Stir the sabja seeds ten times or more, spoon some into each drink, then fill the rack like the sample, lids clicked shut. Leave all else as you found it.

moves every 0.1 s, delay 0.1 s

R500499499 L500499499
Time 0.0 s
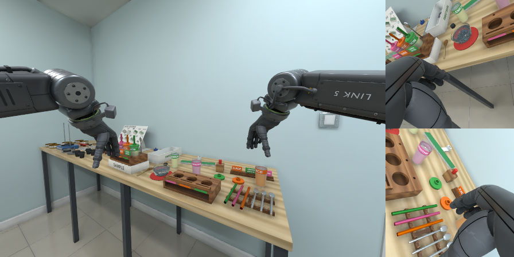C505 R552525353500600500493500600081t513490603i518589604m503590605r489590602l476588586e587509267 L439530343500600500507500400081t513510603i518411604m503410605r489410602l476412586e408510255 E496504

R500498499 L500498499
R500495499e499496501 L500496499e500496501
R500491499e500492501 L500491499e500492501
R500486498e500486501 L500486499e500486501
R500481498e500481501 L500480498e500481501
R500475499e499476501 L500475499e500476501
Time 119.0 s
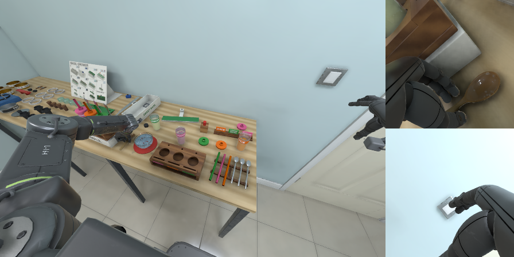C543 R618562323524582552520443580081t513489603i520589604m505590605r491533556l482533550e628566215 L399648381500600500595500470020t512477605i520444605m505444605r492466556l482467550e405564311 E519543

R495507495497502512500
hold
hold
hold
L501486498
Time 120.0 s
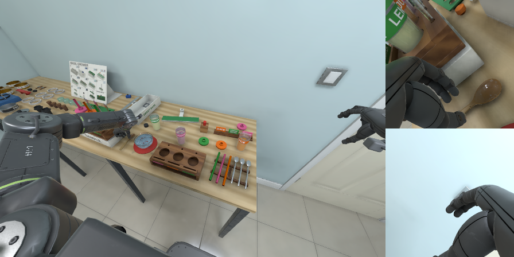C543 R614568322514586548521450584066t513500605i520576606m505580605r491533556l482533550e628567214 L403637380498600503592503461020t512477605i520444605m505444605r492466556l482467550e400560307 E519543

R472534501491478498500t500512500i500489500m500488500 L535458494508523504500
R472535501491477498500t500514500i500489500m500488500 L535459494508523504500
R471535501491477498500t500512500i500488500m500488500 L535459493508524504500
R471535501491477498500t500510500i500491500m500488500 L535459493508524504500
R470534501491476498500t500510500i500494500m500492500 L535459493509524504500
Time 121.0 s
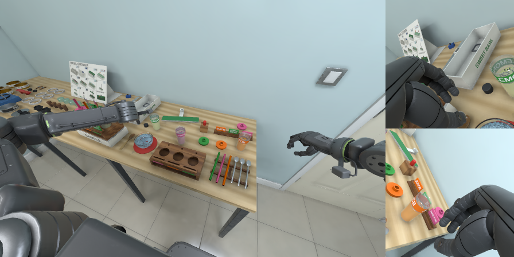C543 R590596323496596527462473588013t513526604i520552605m505552605r491533556l482533550e626575221 L431604377497596528549526417020t512477605i520444605m505444605r492466556l482467550e389553294 E519543

R470534501491477498500i500501500 L534459493509524504500
R470534501491477498500 L534459493509524504500
R470535502491477498500 L534459493508524504500
R470535502491477497500 L534459494508524504500
R470535502491477497500 L534459494508524504500
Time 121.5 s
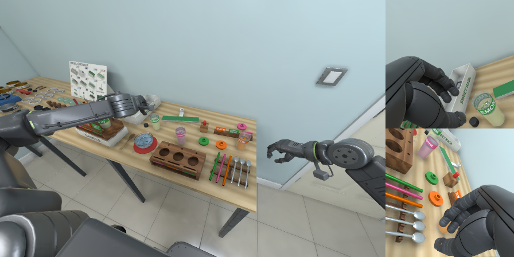C543 R579610324492599513435485574014t513526605i520552605m505553605r491533556l482533550e623582232 L445587375503592539518538409020t512477605i520444605m505444605r492466556l482467550e387553291 E519543

R470535501491477497500 L534459494509524504500e501491499
R470535501491477498500 L534459494509524504500
R470535501491477498500e480511534 L533460494509523504500
R473532501492479498500e482506533 L530463494508521503500
R477527501493482498500e485500530 L526468495506518502500
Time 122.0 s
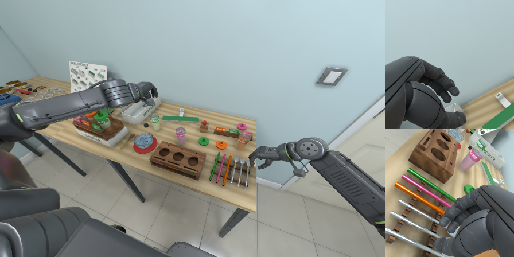C543 R567625324494600498414496551014t513526605i520552605m505553605r491533556l482533550e616589244 L459572374512588547486548414020t512477605i520444605m505444605r492466556l482467550e387550291 E519543

R484517500496488498500e490499520 L517478496504513501500
Re494498512
R497502499
R500500499500499500500 L501498498
hold
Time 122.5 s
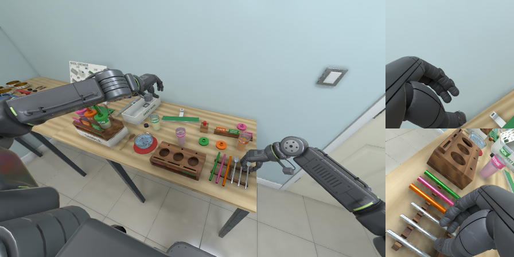C543 R562631324497600493408500539014t513526605i520552605m505553605r491533556l482533550e612589252 L464565373517586549473552419020t512477605i520444605m505444605r492466556l482467550e387548291 E519543

hold
hold
hold
hold
L501499498
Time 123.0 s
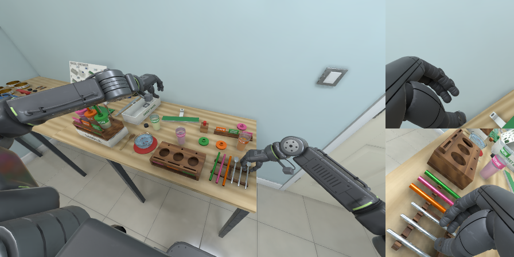C543 R562631324497600492408500538014t513526605i520552605m505553605r491533556l482533550e612589252 L465565373517586549473552419020t512477605i520444605m505444605r492466556l482467550e387548291 E519543

R501500499
hold
hold
hold
R496511504
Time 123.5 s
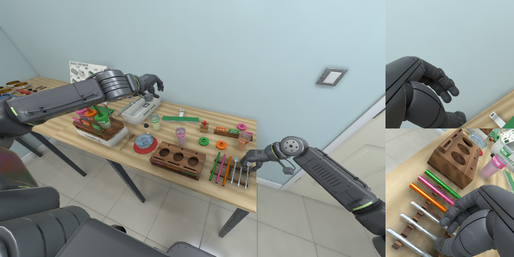C543 R562631324497600492408500538014t513526605i520552605m505553605r491533556l482533550e612589252 L465565373517586549473552419020t512477605i520444605m505444605r492466556l482467550e387548291 E519543

R493523509
R490531511
R491532511
R493528507
R497523503500500500500
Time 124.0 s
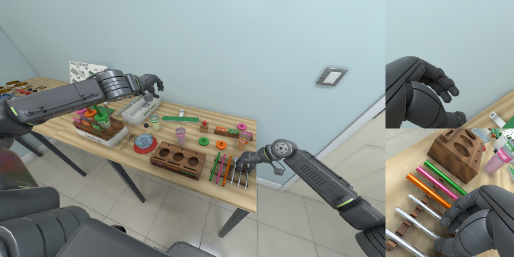C543 R559641328496600492408500538014t513526605i520552605m505553605r491533556l482533550e608593255 L465565373517586549473552419020t512477605i520444605m505444605r492466556l482467550e387548291 E519543

R499515500
hold
hold
hold
hold
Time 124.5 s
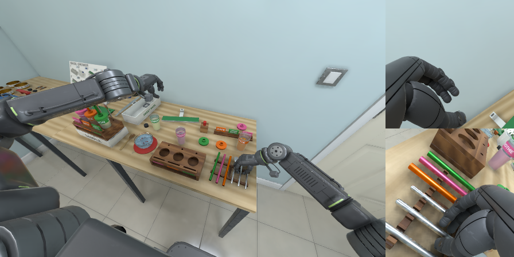C543 R559646329496600492408500538014t513526605i520552605m505553605r491533556l482533550e605596256 L465565373517586549473552419020t512477605i520444605m505444605r492466556l482467550e387548291 E519543

R500501499
R500503499t500504500i500497500m500497500
Rt500506500i500495500m500495500
R500502499t500506500i500495500m500495500
Rt500506500i500495500m500494500
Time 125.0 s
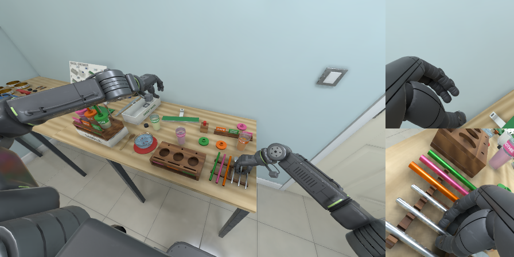C543 R559647329496600492408500538006t513530605i520549606m505549606r491533556l482533550e605596256 L465565373517586549473552419020t512477605i520444605m505444605r492466556l482467550e387548291 E519543

Rt500501500i500499500m500496500
Rt500506498i499497499m500498499l500500499
Rt501511496i499496498m500497497r500500498l500500498
hold
Rt501511497i499495499m500495498r500500497l501500498
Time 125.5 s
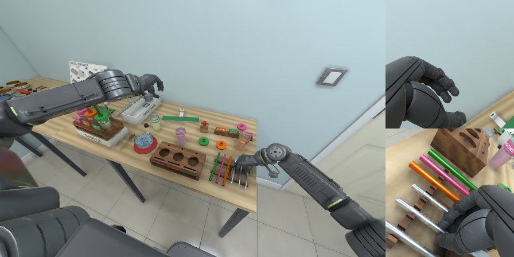C543 R558647329496600492408500538004t513531605i520548605m506548605r491533555l482533549e605596256 L465565373517586549473552419020t512477605i520444605m505444605r492466556l482467550e387548291 E519543

Rt501510497i499494498m499494498l501500498
R500499499r500500498
Rr500500498l500500498
hold
Rr500500498l500500498
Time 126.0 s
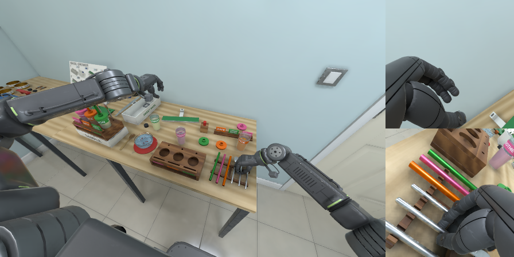C543 R558647329496600492408500538003t513532605i520547605m505547606r492533551l482533546e605596256 L465565373517586549473552419020t512477605i520444605m505444605r492466556l482467550e387548291 E519543

hold
hold
Rt500505498i499497499m500497499
Rt500501500i500499500m500499500r500500501l500500501
Rt500499500i500501500m500501500
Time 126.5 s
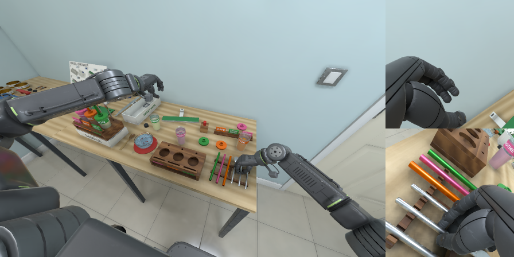C543 R558647329496600492408500538004t512530605i520548606m505548606r492533550l482533545e605596256 L465565373517586549473552419020t512477605i520444605m505444605r492466556l482467550e387548291 E519543

Rt500499500i500502500m500502500
Rt500498500i500503500m500503500
Rt500498500i500503500m500503500
Rt500496500i500504500m500504500r500500501l500500501
Ri500502500r500501503l500500502
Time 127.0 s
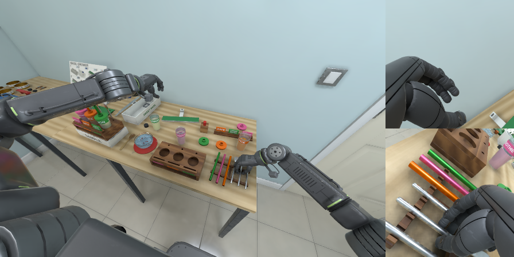C543 R558647329496600492408500538010t512528605i520551606m505551606r492533551l482533546e605596256 L465565373517586549473552419020t512477605i520444605m505444605r492466556l482467550e387548291 E519543

Rl500500503
Rt500500499m500500499r500501503
Rr500500502
Rl501500501
hold
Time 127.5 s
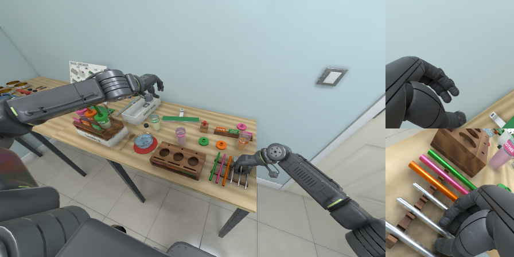C543 R558647329496600492408500538014t512526604i520553606m505552605r492534555l482533549e605596256 L465565373517586549473552419020t512477605i520444605m505444605r492466556l482467550e387548291 E519543

hold
R500498499l500500501
R500494499
hold
hold
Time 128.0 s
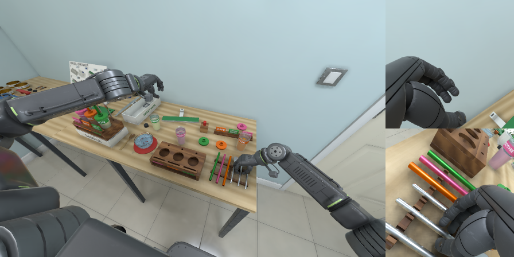C543 R558646329496600492408500538014t512526604i520553606m505552605r492534555l482533550e605596256 L465565373517586549473552419020t512477605i520444605m505444605r492466556l482467550e387548291 E519543

R501500499
hold
hold
hold
hold
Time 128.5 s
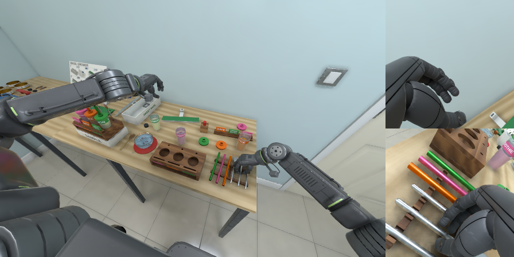C543 R559646329496600492408500538014t512526604i520553606m505552605r492534555l482533550e605596256 L465565373517586549473552419020t512477605i520444605m505444605r492466556l482467550e387548291 E519543

R500501498
R500502498t500502500i500496499m500498500
R500502498t500504500i500494499m500496500
Rt500504500i500495500
Rt500504500i500496500m500496500
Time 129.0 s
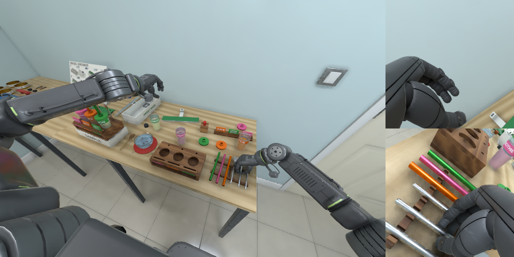C543 R558647329496600492408500538007t512529604i520548605m505549605r492534555l482533550e605596256 L465565373517586549473552419020t512477605i520444605m505444605r492466556l482467550e387548291 E519543

Rt500502500i499501500m500496500
Rt500499500m500496500
Rt501503499i499497499m500500499
Rt501509497i499495499m500498498r500501498l500500498
Rt501510497i499495499r500500497
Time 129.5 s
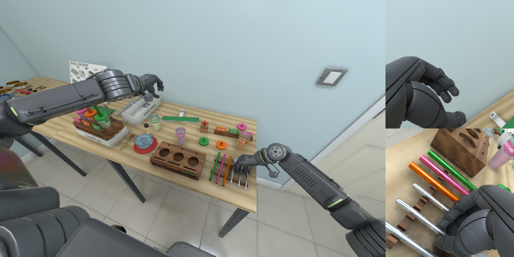C543 R558647329496600492408500538005t513530604i520547605m505547605r492534555l482533550e605596256 L465565373517586549473552419020t512477605i520444605m505444605r492466556l482467550e387548291 E519543

Rm500497499l501500498
Rt501507498r500500498l501500498
Rr500500498
Rr500500498l500500498
hold
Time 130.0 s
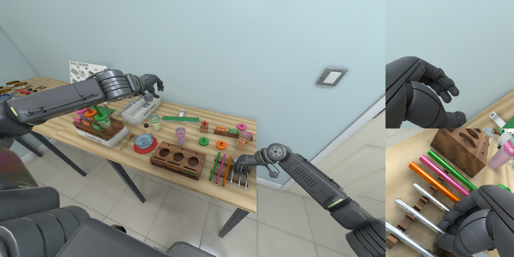C543 R558647329496600492408500538004t513530604i519547605m505547605r492534551l483533547e605596256 L465565373517586549473552419020t512477605i520444605m505444605r492466556l482467550e387548291 E519543

Rr500500498l500500498
hold
hold
R500488499
R498477500501500499500t500507498r500501499l500501499
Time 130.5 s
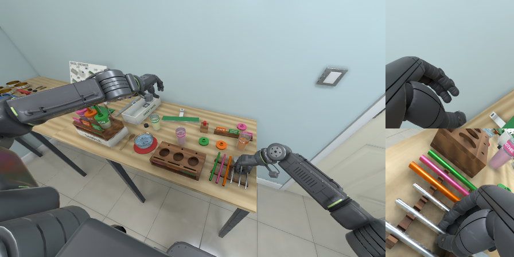C543 R558647329496600492408500538004t513530604i519547605m505547605r492534549l482533545e605596256 L465565373517586549473552419020t512477605i520444605m505444605r492466556l482467550e387548291 E519543

R491465503504501498500
R481459507507502496500
R469454512511503494500e501484514
R459451516514504492500r499501499l500501499
R454448519516505491500
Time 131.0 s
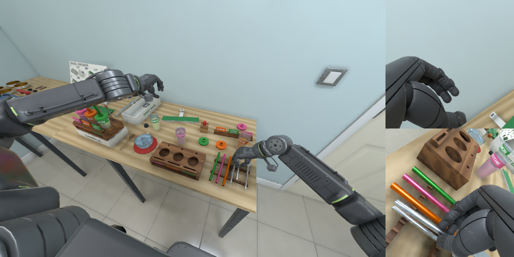C543 R552632332501600500409501540004t512530604i519547605m505548605r492534548l482534544e606592258 L465565373517586549473552419020t512477605i520444605m505444605r492466556l482467550e387548291 E519543

R450448520518505491500
R448451521519505491500
R444458522520505490500
R441467523521506490500
R439476524522506489500
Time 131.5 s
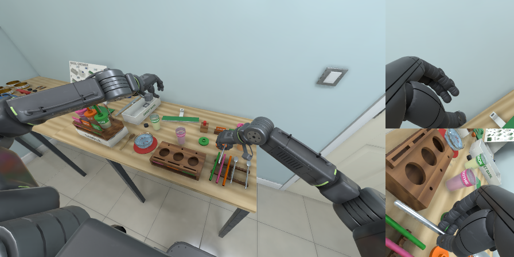C543 R530612342517595526412503548004t512530604i519547605m505548605r491535547l482535543e597584272 L465565373517586549473552419020t512477605i520444605m505444605r492466556l482467550e387548291 E519543

R439484525523506489500
R440491524523506488500
R446495522520505489500
R455497518517504491500
R471499511511503494500
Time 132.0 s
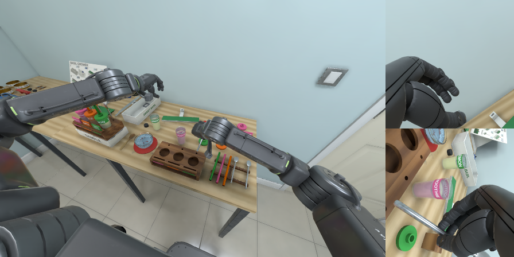C543 R509607352532582548416501555004t512530604i519547605m505548605r491535547l482535543e581584282 L465565373517586549473552419020t512477605i520444605m505444605r492466556l482467550e388548291 E519543

R485499505
R496500500503501499500
R500500499
hold
hold
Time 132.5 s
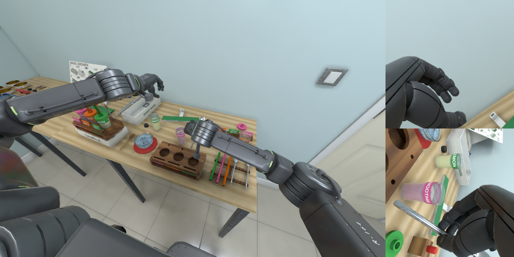C543 R504607355536577553418500557004t512530604i519547605m505548605r491535547l482535543e573584285 L465565373517586549473552419020t512477605i520444605m505444605r492466556l482467550e388548291 E519543

B500503500
B499512500
B499525500
Rt502507498i500495498r500501500 B498538500
B498547500
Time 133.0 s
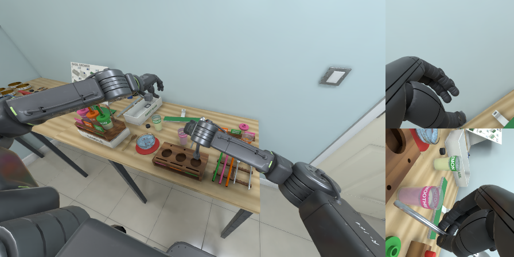C543 R503607355536577553418499557004t512530604i519547605m505548605r491535547l482535543e572584285 L464564373517586549473552419020t512477605i520444605m505444605r492466556l482467550e387548291 E519543

B498552500
B498552500
B498548500
B498540500
B499528500
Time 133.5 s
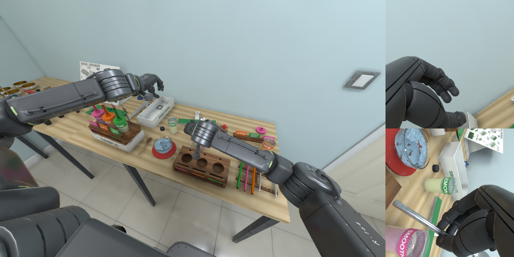C543 R504607354537577553418500557004t513530604i520546605m505548605r491536547l482535543e576584284 L465565373517586549474552419020t512477605i520444605m505444605r492466556l482467550e391548290 E519543

B499515500
hold
hold
hold
hold
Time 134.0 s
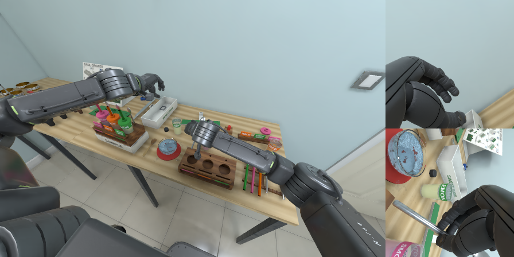C543 R504607355536577553418500557004t513530604i520546605m505548605r491536547l482535543e573584285 L466564372517586549473552419020t512477605i520444605m505444605r492466556l482467550e388548292 E519543

hold
hold
hold
hold
R502510498 L502499498
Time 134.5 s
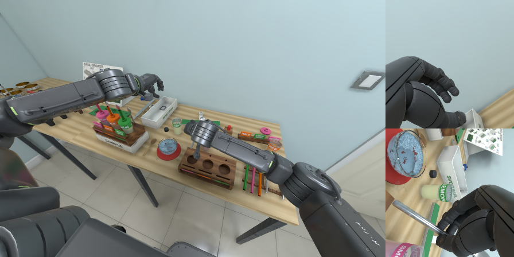C543 R504607355536577553418500557004t513530604i520546605m505548605r491536547l482535543e573584285 L465565373517586549473552419020t512477605i520444605m505444605r492466556l482467550e388548291 E519543

R502520498
R502528498
R503527499
R503519498
hold
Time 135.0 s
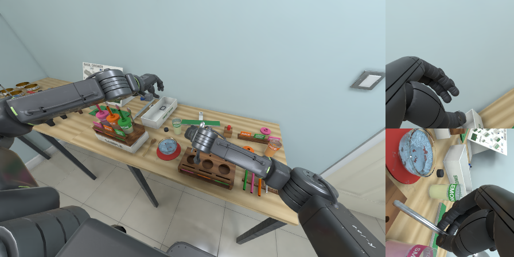C543 R505616355536577553418500557004t513530604i520546605m505548605r491536547l482535543e573589283 L465565373517586549473552419020t512477605i520444605m505444605r492466556l482467550e388548291 E519543

R501504498
hold
hold
R501499499
R503502503
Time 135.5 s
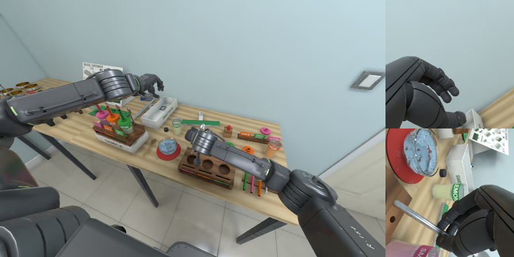C543 R505617354536577553418500557004t513530604i520546605m505548605r491536547l482535543e573589283 L465565373517586549473552419020t512477605i520444605m505444605r492466556l482467550e388548291 E519543

R508507509502502501500
R511513516503503502500
R513515519504504502500
R512515518
R510512513502502501500
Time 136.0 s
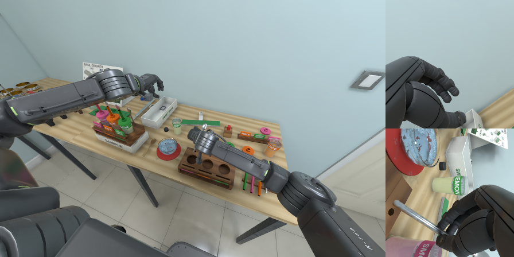C543 R508622361537576554420497559004t513530604i520546605m505548605r491536547l482535543e573591282 L465565373517586549473552419020t512477605i520444605m505444605r492466556l482467550e388548291 E519543

R507510509
R506508506t502507498m499496498
R504505503504500498500
R500501497510500494500
R496497492515500490500
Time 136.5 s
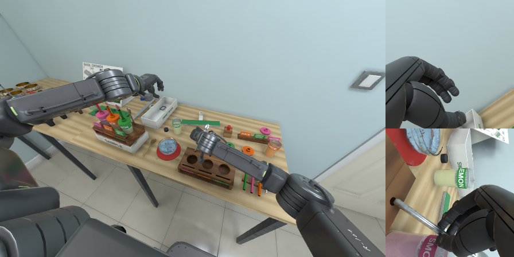C543 R510625364538574556420496560004t513530604i520546605m505547605r491536547l482535543e573592281 L465565373517586549473552419020t512477605i520444605m505444605r492466556l482467550e388548291 E519543

R493495489518500488500
R492495488519500487500e495508497
R492495487520500486500
R492496487520500486500
R492497487520500486500
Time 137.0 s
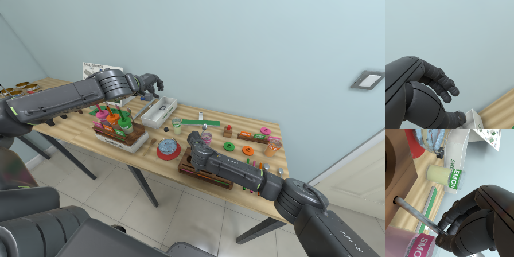C543 R508623360549548573419495558004t513530604i520546605m505547605r491536547l482535543e571597279 L465565373517586549473552419020t512477605i520444605m505444605r492466556l482467550e388548291 E519543

R493498487519500487500
R492499487519500487500
R493500486519500487500
R493502487520500486500
R494502489517500489500
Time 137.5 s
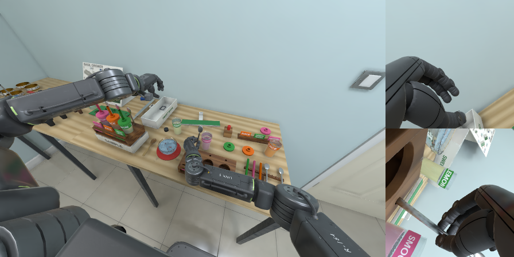C543 R505622356555518581418494557004t513530604i520546605m505547605r491536547l482535543e568601277 L465565373517586549473552419020t512477605i520444605m505444605r492466556l482467550e388548291 E519543

R496502492511500493500t500507498
hold
R500500498
hold
hold
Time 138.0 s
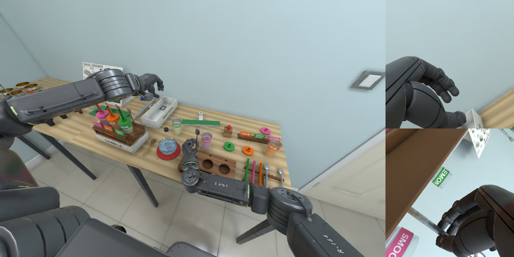C543 R504622354556507583418494556004t513530604i520546605m505547605r491536547l482535543e566602276 L465565373517586549473552419020t512477605i520444605m505444605r492466556l482467550e388548291 E519543

R499503497e497507495
R498507495e495511491
R498512495e494514489
R499514496e494512490
R500517497e494511492
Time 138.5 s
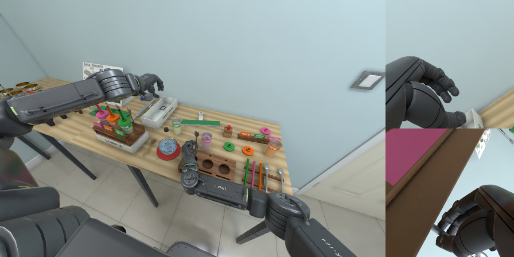C543 R503625353556507583418494556004t513530604i520546605m505547605r491536547l482535543e565605274 L465565373517586549473552419020t512477605i520444605m505444605r492466556l482467550e388548291 E519543

R501516498t500506498i499497499m500498499e494508494
R501512499t500502500i500499500m500499500
Rt500499500i500501500m500501500
Rt500499500i500501500m500501500
Rt500498500i500502500m500502500
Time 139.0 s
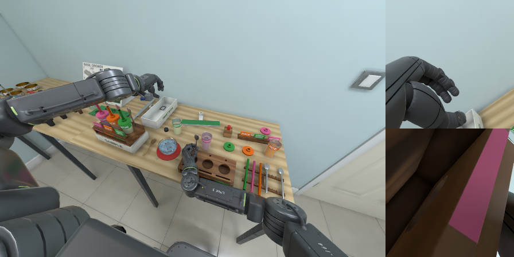C543 R503630353556507583418494556007t513528605i520547605m505548605r491536547l482535543e563608272 L465565373517586549473552419020t512477605i520444605m505444605r492466556l482467550e388548291 E519543

Rt500498500i500503500m500503500
Rt500497500i500504500m500504500
Ri500504500r500499504l500499501
Ri500503500m500502500l500498504
Ri500502500r500497504l500499503
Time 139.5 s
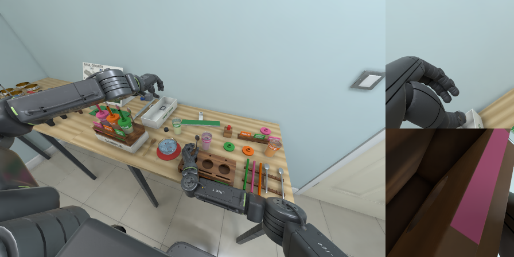C543 R503630353556507583418494556014t512525605i520552605m505552605r491535549l482534544e563608272 L465565373517586549473552419020t512477605i520444605m505444605r492466556l482467550e388548291 E519543

Rm501501500r500498503
Rr500499503l501499502
Rl501499503
hold
Rr500501501
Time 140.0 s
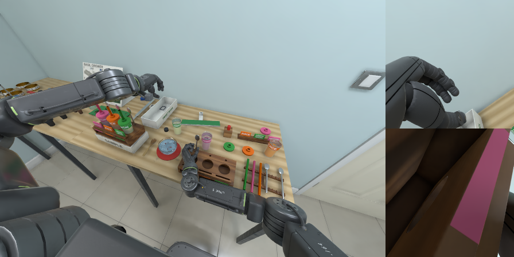C543 R503630353556507583418494556016t512525605i520553605m506553605r492533554l482532548e563608272 L465565373517586549473552419020t512477605i520444605m505444605r492466556l482467550e388548291 E519543

Rl500500501
Rr500500501
Rl500500501
hold
hold
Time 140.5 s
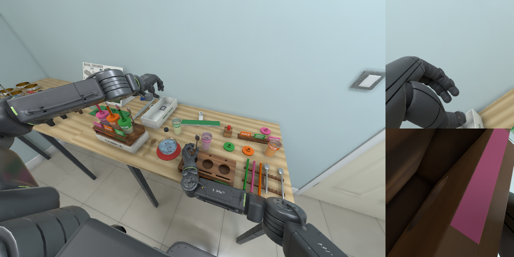C543 R503630353556507583418494556016t512525605i520553605m506553605r492533556l482532550e563608272 L465565373517586549473552419020t512477605i520444605m505444605r492466556l482467550e388548291 E519543

R495491490
R489482482t500502500e498506494
R487469474499500500500t500501500m500499500e499512488
R491461470498500501500e500517481
R502467459494499503500e507526467
